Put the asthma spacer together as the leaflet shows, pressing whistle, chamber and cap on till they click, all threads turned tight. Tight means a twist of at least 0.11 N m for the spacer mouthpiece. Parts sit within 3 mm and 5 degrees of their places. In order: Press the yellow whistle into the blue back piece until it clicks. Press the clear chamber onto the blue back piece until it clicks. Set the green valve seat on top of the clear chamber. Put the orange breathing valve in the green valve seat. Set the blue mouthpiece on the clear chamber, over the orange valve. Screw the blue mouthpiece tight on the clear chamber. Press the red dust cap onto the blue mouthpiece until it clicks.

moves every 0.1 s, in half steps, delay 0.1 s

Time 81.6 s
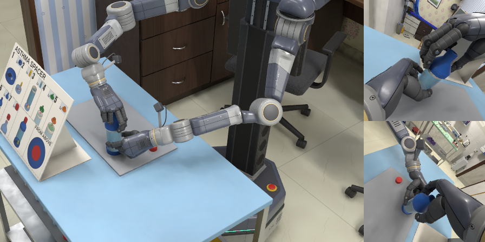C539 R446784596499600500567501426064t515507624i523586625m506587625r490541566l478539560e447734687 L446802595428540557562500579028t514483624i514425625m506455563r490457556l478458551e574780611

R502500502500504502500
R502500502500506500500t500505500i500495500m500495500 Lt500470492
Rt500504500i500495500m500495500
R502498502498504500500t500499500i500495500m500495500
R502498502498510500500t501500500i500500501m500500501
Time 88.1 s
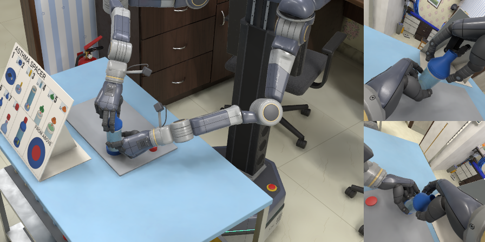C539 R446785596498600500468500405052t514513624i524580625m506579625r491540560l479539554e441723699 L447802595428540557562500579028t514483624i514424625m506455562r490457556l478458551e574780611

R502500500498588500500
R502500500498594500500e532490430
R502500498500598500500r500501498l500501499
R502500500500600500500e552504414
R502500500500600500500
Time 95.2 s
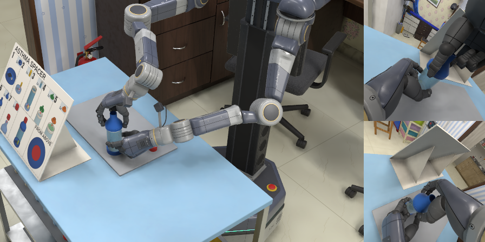C539 R446785596499600500405499530057t508510624i526581626m507583626r490542556l478542551e463726665 L447802595428540557562500578028t514483624i514424625m506455563r490457556l478458551e574780611

Rt505498501i498505500l500499503
Ri498501500r500499507l501498505
Rt503501500l501500503
Rt502501500r500499505l500500503
Rr500500502l500500502
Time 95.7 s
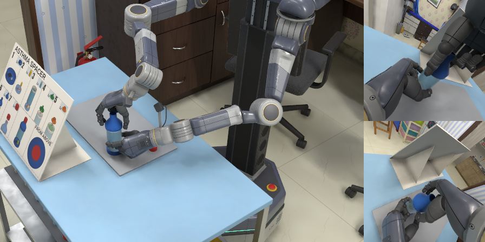C539 R446785596499600500405499530063t514508625i524586626m507586626r490540564l479540557e463726665 L447802595428540557562500578028t514482624i514424625m506455562r490457556l478458551e574780611

Rr500500502
Rr500500501
Rt500498500i500501500m500501500l501500501 Lt501474494i504526494
L502500502t501488498i502512498
L502498502t500501500i499500500
Ri500501500l500499501 L502496502t500502500i499498500
Lt500503500i499497500
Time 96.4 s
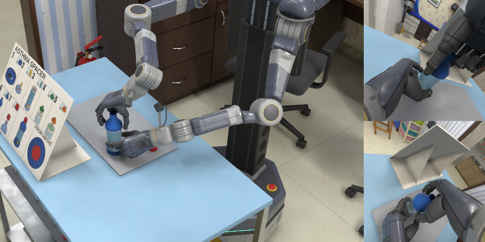C539 R446785596499600500405499530065t514506625i524587626m507587626r490540566l479540559e463726665 L447802595428540557562500579030t515484624i515423625m506455562r490457556l478458551e574780611

R502486502 Lt500503500i500497500
R502468502 Lt500509500i500491500m500501504r500501502l500501501
R502444502 L511492495t500509500m500502507r500502506l501503503
R502422502 L522484485m500502507r500501504l500502504
R522420503500494500500e505454497 L541476469m500500506r500503504l501501506
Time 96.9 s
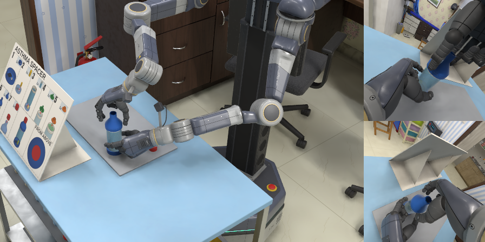C539 R446779596499600500405499530066t514506625i524587626m507587626r490540566l479539560e463723665 L447801595428541557562500579042t514492624i514414626m506457566r490458558l478459552e575780611

R550432505500486500500e502462500 L558468458m500499505r500502504l501501504
R574464506500482500500e502482500 L570468449l501501504
R590502506502480498500e507502495 L576472444l500500502
R588538506502480498500e507520493 L579478440m500500501r500500502
R578560505500480500500e507530491 L579480438l500500501
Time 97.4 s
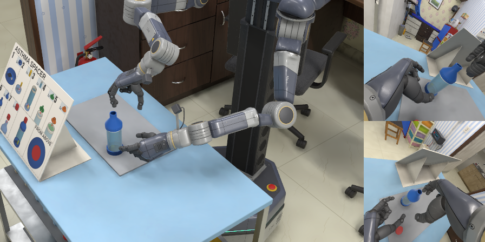C539 R463767597499600500401499516066t514506625i524587626m507587626r490540566l479539560e464717665 L465794581428541556562500579046t515495624i514412625m506456574r490461564l478461559e589781608

R564576505500480500500 L577482440r500499501
R552584505500478498500 L575482442r500499501
R538590505500478498500 L567484451
R525594506500480498500e502546500 L554486459
R516584504500484498500e502536502 L536492473
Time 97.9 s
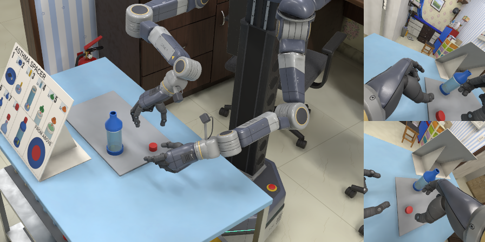C539 R478789597499600501400500496066t514506625i524587626m507587626r490540566l479539560e465729664 L485790565428540557562500579046t515495624i514412625m506457574r490460566l478461559e597781607

R508566503500486500500 L520494487
R502544502498490500500 L508498497
R500524502 L502498500
R500508502
R500502502
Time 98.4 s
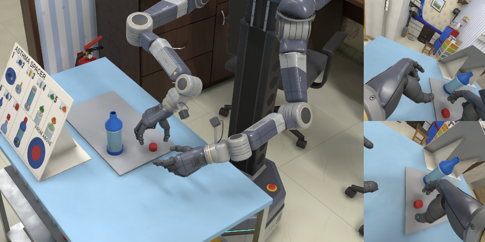C539 R479803597500600500401500487066t514506625i524587626m507587626r490540566l479539560e465734665 L489789562428540557562500579046t515495624i514412625m506457574r490460566l478461559e598780607

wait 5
R499498504 L499498504
hold
R499498504
hold
hold
R497508506t501505500i500495500m500494500
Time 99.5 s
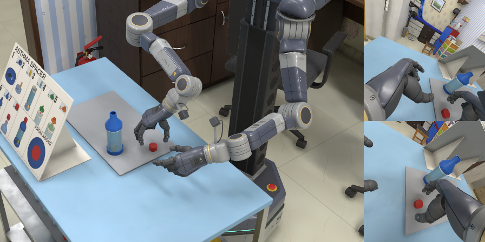C539 R479803598500600500401500487066t514506625i524587626m507587626r490540566l479539560e464735665 L489789562428540557562500579046t515495624i514412625m506457574r490460566l478461559e598780607

R497518508t501511500i500489500m500489500
R497526508t500501500i500498500m500497500
R497526504t500505500i500498500m500497499r500500499l500501499 L499498504
R500518502500500500500t500501500i500496500m500497500r499500500l500501500
R502512502t500503500i500495500m500495500r499500500
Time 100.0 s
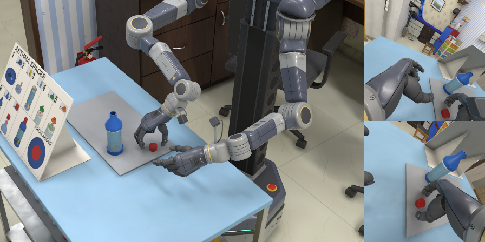C539 R478809598500600500401500487053t515513625i524581626m507580625r490540566l479539559e464738666 L489789562428540557562500579046t515495624i514412625m506457574r490460566l478461559e598780607

Rt500504500i500496500r500500501
Rt500507499i500497499m500497499r501500499l501500499
Rt500502500i500499500m500500499r501500500l501499500
Rt500501500m500501500
Rt500503500i500496500m500496500
Rt500505500i500495500
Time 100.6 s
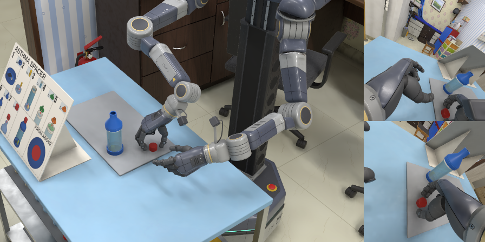C539 R478810598500600500401500487043t515518624i524576626m507576625r490540566l479539560e465739666 L489789562428540557562500579046t515495624i514412625m506457574r490460566l478461559e598780607

Rt500505500i500494500
Rt500504500i500495500m500496500
Rt500504500i500494500m500496501
Rt500504500i500494500m500496501
Rt500504500i500495500m500495500
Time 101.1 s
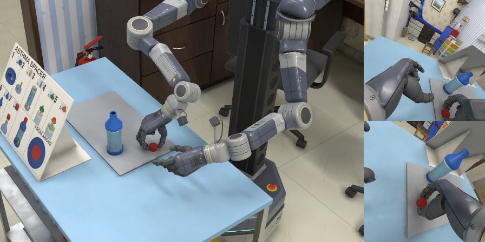C539 R478810598500600500401500487027t515525624i524566626m506568625r491540566l479539560e465738666 L489789562428540557562500579046t515495624i514412625m506457574r490460566l478461559e598780607

Rt499500500i500499500m500494500
Rm500494500
Rt500507499i499496499m500498499
Rt502520495i499491498m499495497r500500498l500501498
Rt502524493i498489497m499493496r500500497l500500497
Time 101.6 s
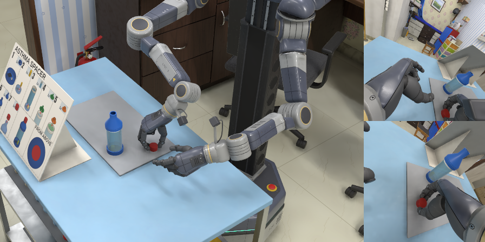C539 R478810598500600500401500487024t515524625i524564626m507563626r491540566l479539560e465738666 L489789562428540557562500579046t515495624i514412625m506457574r490460566l478461559e598780607

Rm499491496l501500497
R499488504t502521493i498487496m500489496r500500497l501500497e501490496
R499472504500498502500t502522493r500500497e496478497
R498446502501492504500i498486496l500500498
R496422501503488505500m500489495r499500497l500500498
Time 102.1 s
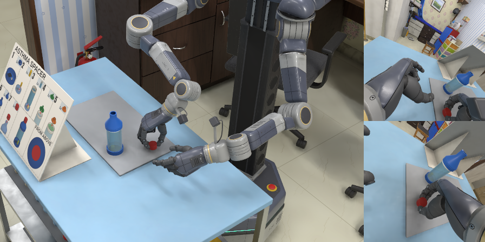C539 R478807599499600500401499487021t515528624i524564626m506564625r491540562l479539555e464736666 L489789562428540557562500579046t515495624i514412625m506457574r490460566l478461559e598781607

R490404501505484507500t502524492i498486495l500500498
R482398502505482507500t503524492r500501497l500501498e482440512
R470398500503482506500t503525491m499489495l500501498e481432518
R456402500503482508500t503526491r500501498
R437414499505482509500i497486495m499488495r499501499l500501499
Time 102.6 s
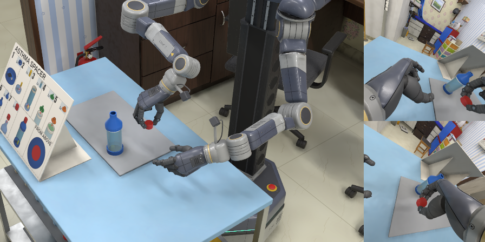C539 R474782598493600503404494472020t515528624i525563626m506563625r490541558l479540552e460721669 L489789562428540557562500579046t515495624i514412625m506457574r490460566l478461559e598781607

R422430497505482507500t503526491i497485495r499501499
R414456496503484506500
R418476497503486506500t503527490r500501499l500501499e477484533
R436490499501490506500t504529489i497484494m500487494r500502499
R460498500501492504500
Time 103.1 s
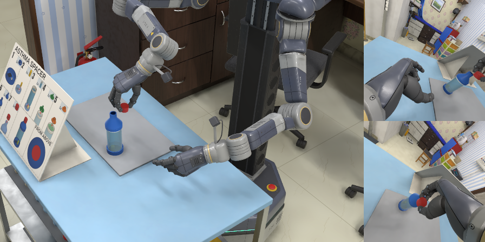C539 R453767597486599506410490457020t515528624i525563626m505563625r490542557l478541551e453713678 L489789562428541557562500579046t515495624i514412625m506457574r490460566l478461559e598781607

R478504501m500487495 L502500502
R486502500
R494500501
hold
hold
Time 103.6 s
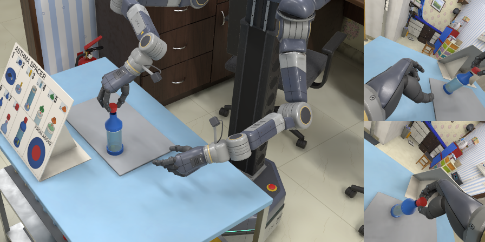C539 R446767596484598506412488454020t515528624i525563626m505563625r490543556l478542550e451713680 L489789562428540557562500579046t515495624i514412625m506457574r490460566l478461559e598780607

hold
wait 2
Ri496483494
hold
hold
R502502502
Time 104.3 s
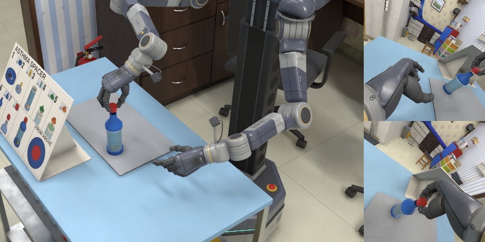C539 R446767596484598506412488454020t515528624i524563626m505563625r490543556l478542550e451713680 L489789562428540557562500579046t515495624i514412625m506457574r490460566l478461559e598780607

R502506500498500500500
R502508498498500498500
R502508498499500496500
R502508500
R502508502
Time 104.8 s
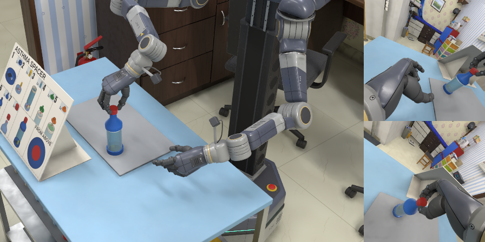C539 R447769596486599505412490454020t515528624i524563626m505563625r490543556l478542550e451714680 L489789562428540557562500579046t515495624i514412625m506457574r490460566l478461559e598780607

R499506504
R497504504498500500500
R495502505495500493500
R495504505490500483500
R495508505489500478500e482512528
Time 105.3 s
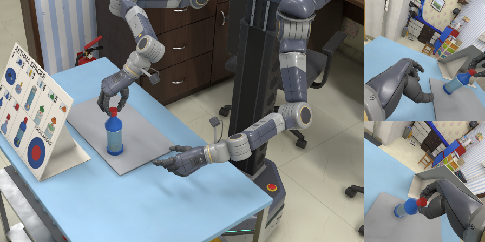C539 R446771596492600501411493454020t515528624i524563626m505563625r490543556l478542550e449716683 L489789562428540557562500579046t515495624i514412625m506457574r490460566l478461559e598780607

R495510505491500481500
R495508505492500483500
R497504504495500489500
hold
R502500502
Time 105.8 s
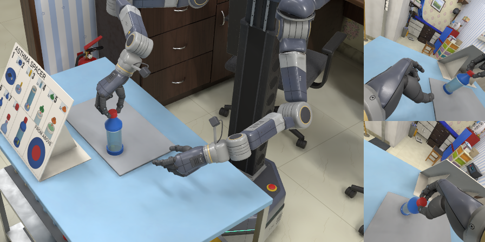C539 R446773596504600496411502454020t515528624i524563626m505563625r490543556l478542550e446719687 L489789562428540557562500579046t515495624i514412625m506457574r490460566l478461559e598780607

Rt504528490i496482493
hold
hold
R502504502
R502510502
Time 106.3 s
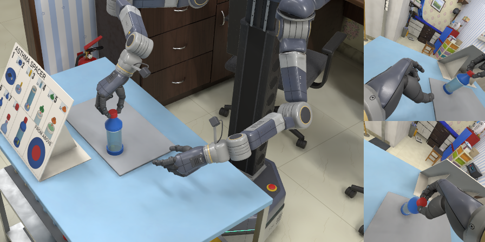C539 R446773596504600496411502455020t516528624i522563626m505563625r490543556l478542550e446719687 L489789562428540557562500579046t515495624i514412625m506457574r490460566l478461559e598780607

R502516502
R500522502
R499524504t501529489m500489495
hold
Rt502530489i499485495m500488495
